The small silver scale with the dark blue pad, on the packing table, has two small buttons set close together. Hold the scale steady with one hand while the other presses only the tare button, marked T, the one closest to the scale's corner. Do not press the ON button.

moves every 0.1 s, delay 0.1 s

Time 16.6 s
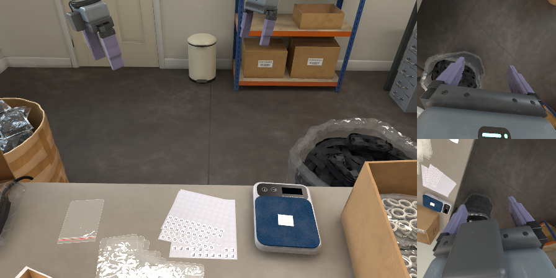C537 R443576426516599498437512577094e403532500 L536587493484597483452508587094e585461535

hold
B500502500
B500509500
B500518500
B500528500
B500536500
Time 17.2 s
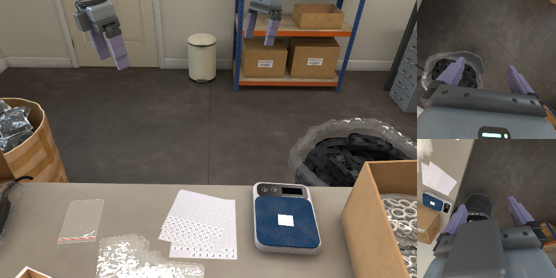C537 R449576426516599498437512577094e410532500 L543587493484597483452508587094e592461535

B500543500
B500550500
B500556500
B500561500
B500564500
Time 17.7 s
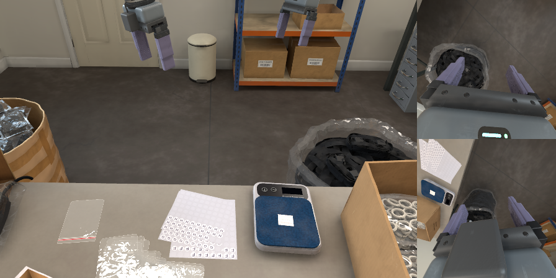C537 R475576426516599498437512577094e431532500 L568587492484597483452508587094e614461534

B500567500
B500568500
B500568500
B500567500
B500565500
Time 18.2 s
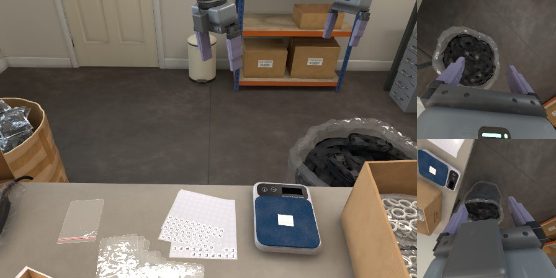C537 R516576425516599498437512577094e476532499 L609587492484597483452508587094e658461533

B500562500
B500558500
B500552500
B500545500
B500537500
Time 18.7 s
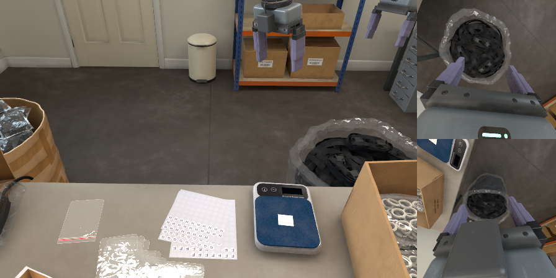C537 R547576425516599498437512577094e507532499 L640587491484597483452508587094e689461533

B500529500
B500521500
B500513500
hold
hold
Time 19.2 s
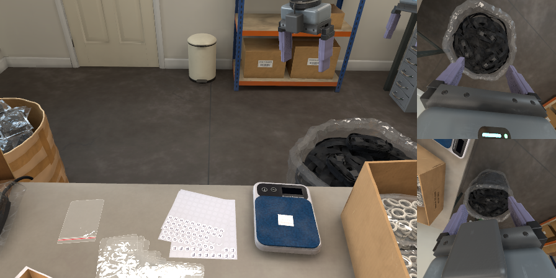C537 R557576425516599498437512577094e517532499 L650587491484597483452508587094e699461533

hold
hold
hold
hold
hold
R499499498499499500460 L495499495500500500460
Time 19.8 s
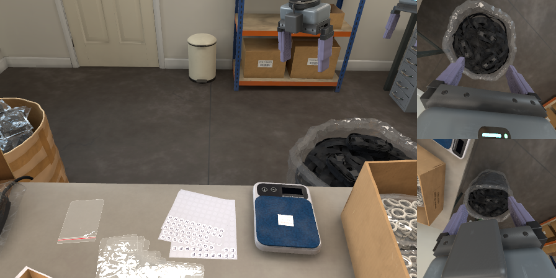C537 R556576425516599498437512577094e517532499 L649587491484597483452508587094e699461533

R497498496498497500460 L490497489500499501460
R495498493497495501460 L485496484500499501460
R494498492497495501500 L482495479499498501500
R493497490496493501500 L479495475499498501460
R492496489495492501460 L475494472499498502460
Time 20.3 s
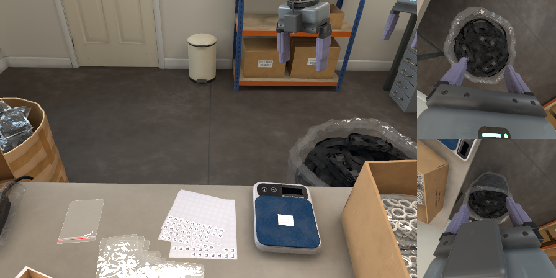C537 R554575421516599495432514571073e516532498 L643585483483597481449508586070e699482543

R491495487494491501460 L469492467499498502460
R491495485494490502460 L467491462499498502460
R490495484493490502463 L464490460499498503466
R489495484493489502500 L464490459499497502500e476531457
R489495485493489503500 L464490459499497502500e480515450
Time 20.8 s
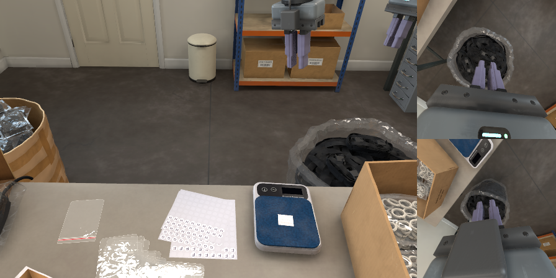C537 R549572414514598487419520556001e516532498 L625580463479595479446507584000e686511531

R490494484493489503500 L465489458499497503500e481505449
R489494484494489503500 L464489459499497503500e480499451
R489495484494489503500 L464489459499497503500e479494452
R489495484493490503500 L464490458499497503500e478492454
R490495485493490503500 L464490459499497503500e475492457
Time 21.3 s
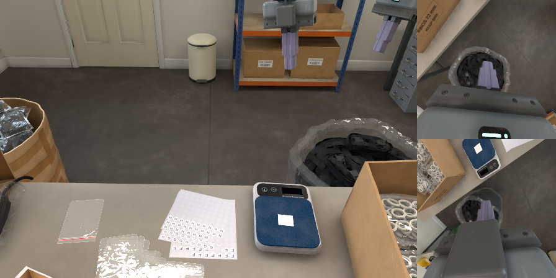C537 R543569405512597478408520534000e515532498 L605575441476594476441505580000e674511504

R489495485493489504500 L464489459498497503500e472493460
R489495485493489505500 L464489459498498503500
R489494485494490505500 L464490459499498503500
R489494484494490504500 L464490459499497503500
R489495484494490504500 L464489459499497503500
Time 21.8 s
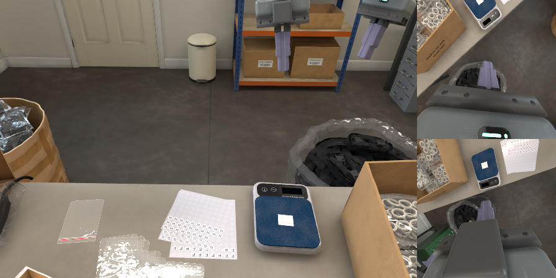C537 R537566396510594468402515513000e513532497 L585570418472592473437503577000e656509484

R490495485494490505500 L465490461499497502500
R490495486494490505500 L467491464499498502500
R491495487495491504500 L470491466499498503500
R492496489495493504500 L474492470499498503500
R493496490496494504500 L477493473499498502500
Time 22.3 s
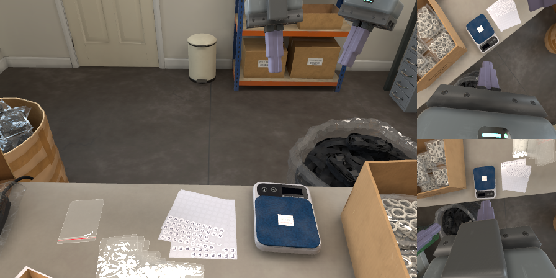C537 R532563388509591460400507494000e512531495 L567564397469590471433501574000e636503472

R494497492497494503500 L479494477499498501500
R495497492497495503500 L482495481499499501500
R496498494497496502500 L486496484499499501500
R497498496498497502500 L490497488499499501500
R499499498 L494499494
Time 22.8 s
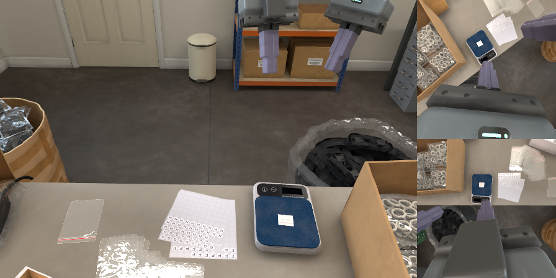C537 R529562384508589455401501484000e511531494 L557562386467589469431500573000e623498467

hold
L501500500
hold
hold
R500503500 L500502500
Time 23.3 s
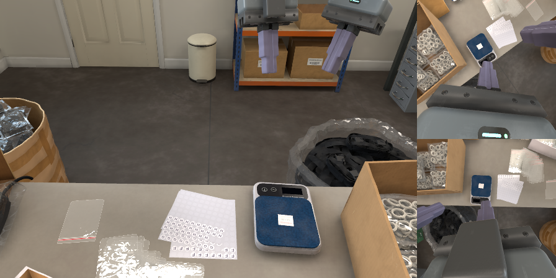C537 R529562384507589455401500483000e511531494 L556562385467589468431500573000e623498467

R500507500e501506501 L500507500e498507500
R500511500e501512500 L500512500e499513500
R500516501e500517500 L500516501e500517500
R500519500e500519501 L500518500e500519500
R500523500e501521501 L500523500e499521500
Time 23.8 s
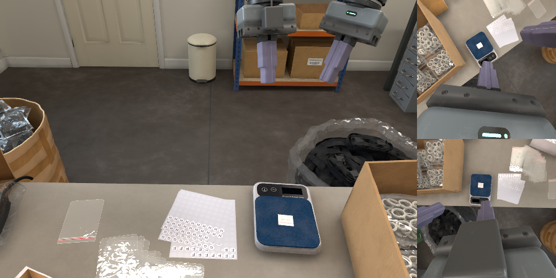C537 R529569384507589455401500483000e511537494 L556569385467589469431500573000e622505467

R500525500e501522501 L499525500e499522500
R500524500e501522501 L500524500e499522500
R500523500e501521501 L500522500e499522500
R500520500e500521501 L500520500e500521500
R500519500e500521500 L500520500e500520500
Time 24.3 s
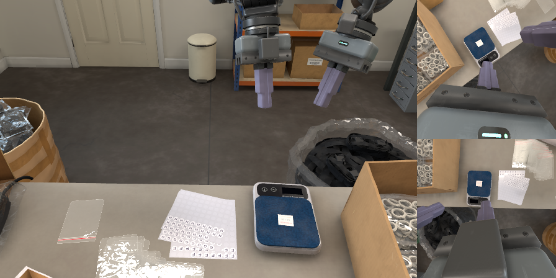C537 R529581384508589455401500483000e511547495 L556581385467589469431500573000e622515467

R500520500e500521500 L500520500e500520500
R500521500e500521501 L500521500e500521500
R500520500e500521500 L500520500e500520500
R500520500e500521500 L500521500e500521500
R500520499e500521500 L500520500e500521500
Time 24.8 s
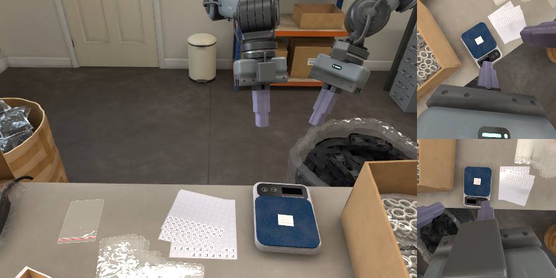C537 R529593384507589455401500483000e511561495 L556593385467589468431500573000e622528467

R500521500e500521500 L500520500e500521500
R500521500e500521501 L500521500e500521500
R500521500e500521501 L500522500e499521500
R500519500e500520500 L500520500e500520500
R500520500e500521500 L500519500e500520500
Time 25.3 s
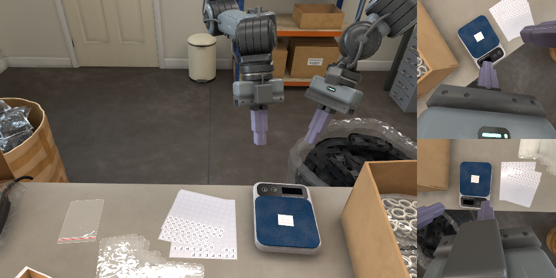C537 R529604384508589455401500483000e511570495 L556604385467589469431500573000e622538467

R500521500e500521501 L500520500e500520500
R500521500e500520501 L500520500e500520500
R500518500e500520500 L500519500e500519500
R500519500e500520500 L500520500e500520500
R500520500e501520500 L500520500e500520500
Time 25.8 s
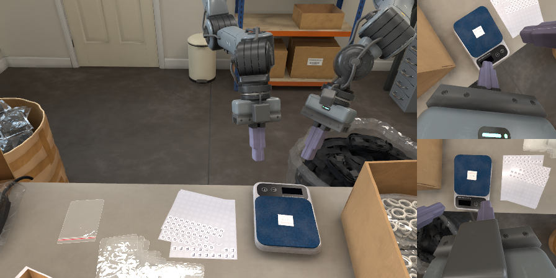C537 R529615384508589455401500483000e511581495 L556615385467589469431500573000e622549467

R500521500e501520501 L500520500e500520500
R500518500e500520500 L500518500e500519500
R500515500e499520499 L500515500e500518499
R500510500e499516499 L500510500e501514499
R500506500e499509500 L501506500e500508500
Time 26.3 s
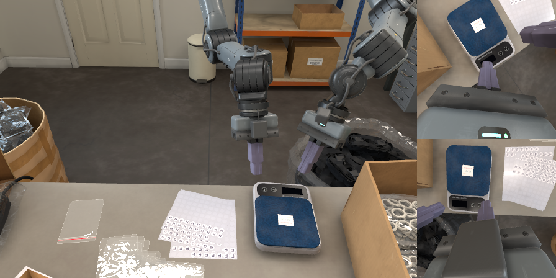C537 R529625384507589455401500483000e511594494 L556625385467589469431500572000e622561467

R500502499
L500501499
hold
hold
hold
R502502500 L500506499
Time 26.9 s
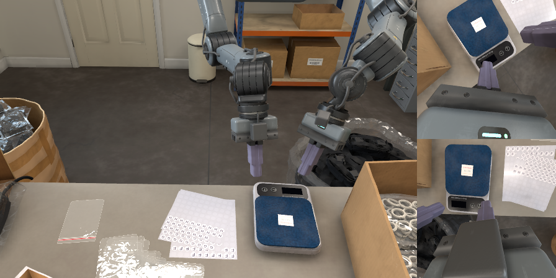C537 R529625384507589455401500483000e511594494 L556625385467589468431500572000e622562467

R504503499 L500512497
R507505498 L499517496
R509507497 L499520496
R509509497 L500519498
R508511498499501500500 L500515499
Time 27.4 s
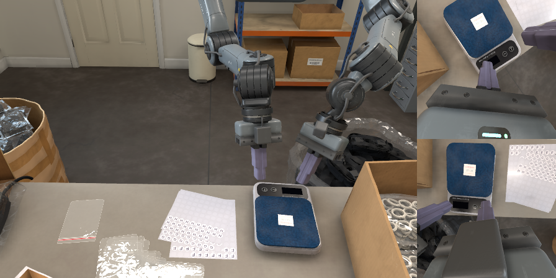C537 R532628383508589455401500483000e513593494 L556633384467589469431500573000e619563467

R507512498 L500511499500501500500
R505511499 L500508500
R503508499 L500505500500500500500
R502507500 L500504500
hold
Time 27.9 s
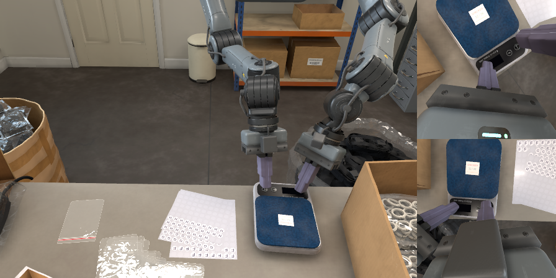C537 R535634382507589454401500484000e515593494 L556638383467589469432500573000e617564468

hold
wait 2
R499500500
R498500500
hold
hold
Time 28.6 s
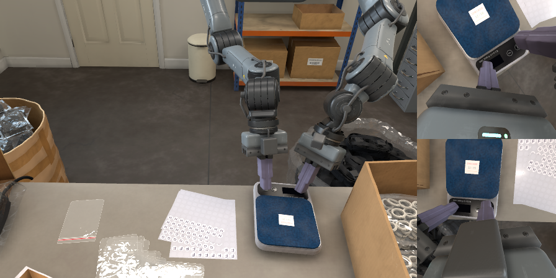C537 R535634382507589454401500484000e515593494 L556638383467589469432500573000e617564468

hold
R500504500
R500507500
R500508501
R499508501
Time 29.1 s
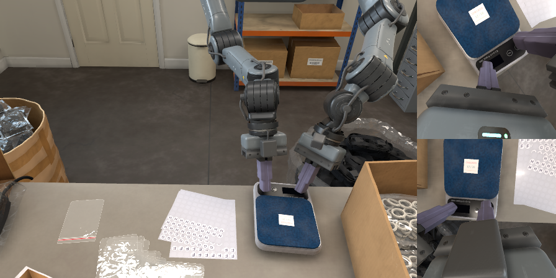C537 R535636382507589454401500484000e515593494 L556638383467589469432500573000e617564468

R499507500
R500507500
hold
hold
R500501501
R500496501
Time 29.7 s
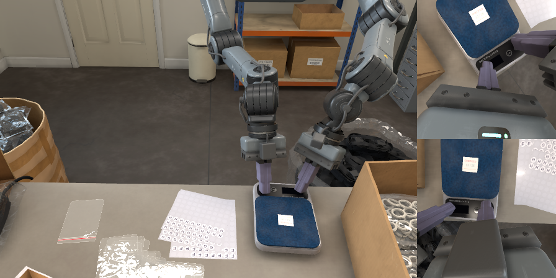C537 R535637382507589454401500484000e515593495 L556637383467589469432500573000e617564467

R498490502
R496485504 L499502500
R492480507 L499496500
R488476512500500500540 L500490502500500500540
R483474517500500500540 L501480507500500500540
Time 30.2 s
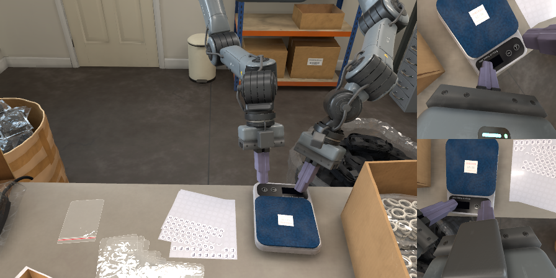C537 R531628385507589454401500484000e511596496 L556636384467589469432500573000e618563467

R481475520500500500540 L502474514500500500540
R479478522501500500540 L504469523500500500540
R479480522501500500540 L506468531500500500540
R481483520500500500540 L506472533500500500540
R484486517500500500540 L506478531501500500540
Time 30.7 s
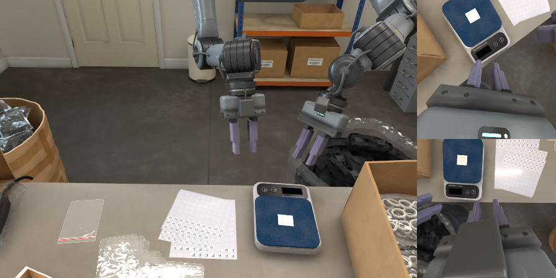C537 R521616396507589454401500484036e502600500 L558621395467589468432500573032e630564469

R487490514501500500540 L505483525501500500540
R490492509500500500536 L504488518501500500540e514495502
R495496504500500500500 L502495510e509494500
hold
R500500500 L499500500
